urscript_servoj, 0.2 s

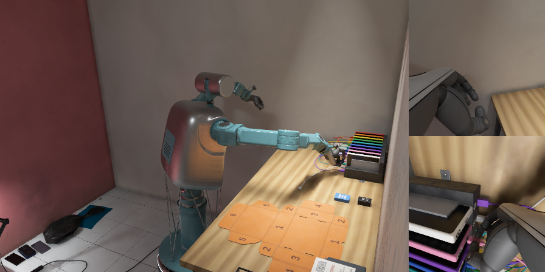R joints 114 56 -115 90 -129 32 60, 737 -368 82, 100 4 -5, -5 2 -100, 2, tips 18 34 107, 19 57 108, 6 45 63. L joints 128 39 -85 130 -116 102 -32, 536 126 249, 47 -39 -79, -64 -76 0, 6, tips 18 -32 107, 18 -62 108, 6 -43 74. Torso joints 155. Base. Camera -481 -1618 804, 32 89 -34, 94 -35 -5
servoj([1.9858, 0.9845, -2.0106, 1.5680, -2.2531, 0.5646, 1.0436]) # right
rq_move(251) # right
set_thumb([0.018, 0.034, 0.107]) # right
set_index([0.019, 0.057, 0.108]) # right
set_middle([0.006, 0.045, 0.063]) # right
servoj([2.2286, 0.6828, -1.4837, 2.2720, -2.0282, 1.7842, -0.5561]) # left
rq_move(240) # left
set_thumb([0.018, -0.032, 0.107]) # left
set_index([0.018, -0.062, 0.108]) # left
set_middle([0.006, -0.043, 0.074]) # left
set_torso([0.155])
set_base([0.000, 0.000, 0.0000])

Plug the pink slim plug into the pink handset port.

servoj([1.9705, 0.9898, -2.0002, 1.5787, -2.3103, 0.5647, 1.0760]) # right
rq_move(255) # right
set_thumb([0.017, 0.033, 0.107]) # right
set_index([0.019, 0.058, 0.108]) # right
set_middle([0.007, 0.045, 0.064]) # right
set_thumb([0.018, -0.032, 0.106]) # left
set_middle([0.006, -0.044, 0.075]) # left
set_base([0.000, 0.000, -0.0003])
